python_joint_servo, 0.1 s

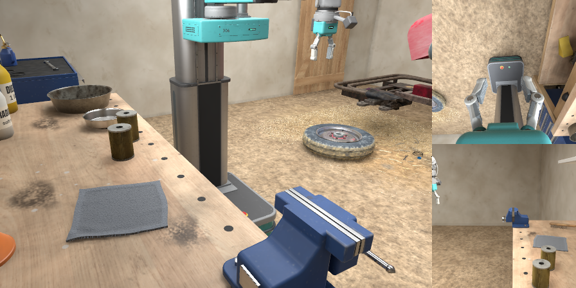R joints 1 75 75 0 -90 0, 680 -11 1138, 0 0 -100, -1 -100 0, 49. Torso joints 833. Camera 1400 -751 1281, -81 44 -39, 47 88 -1
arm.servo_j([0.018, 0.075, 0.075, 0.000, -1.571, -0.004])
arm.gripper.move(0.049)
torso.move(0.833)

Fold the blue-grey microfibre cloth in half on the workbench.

arm.servo_j([0.096, 0.081, 0.081, 0.000, -1.571, -0.064])
arm.gripper.move(0.025)
